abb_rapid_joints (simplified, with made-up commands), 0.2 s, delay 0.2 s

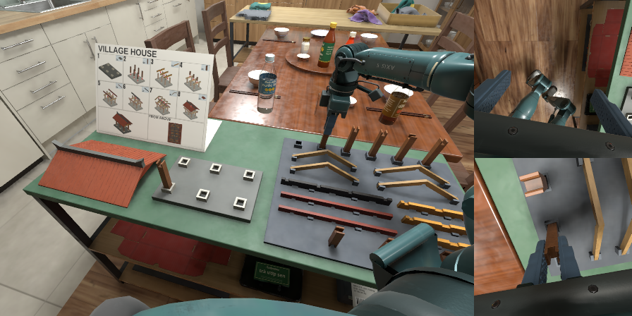R joints 99 65 -112 64 -80 79 -50, 491 -533 94, 0 0 -100, -74 67 0, 16. L joints 129 63 -111 107 -70 99 -103, 410 312 278, 1 1 -100, 58 -82 0, 110. Torso joints 314. Base. Head -26 43. Camera 104 -36 498, 66 -32 -68, -44 -90 0
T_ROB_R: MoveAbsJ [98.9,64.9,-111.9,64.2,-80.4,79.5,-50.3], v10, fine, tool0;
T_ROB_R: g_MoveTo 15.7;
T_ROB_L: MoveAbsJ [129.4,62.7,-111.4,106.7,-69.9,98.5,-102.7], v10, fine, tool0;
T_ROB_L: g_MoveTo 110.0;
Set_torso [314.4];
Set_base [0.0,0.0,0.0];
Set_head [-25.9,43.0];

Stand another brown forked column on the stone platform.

T_ROB_R: MoveAbsJ [99.9,65.1,-111.6,64.5,-80.6,80.7,-50.2], v20, fine, tool0;
T_ROB_R: g_MoveTo 0.5;
Set_base [0.0,0.1,0.0];
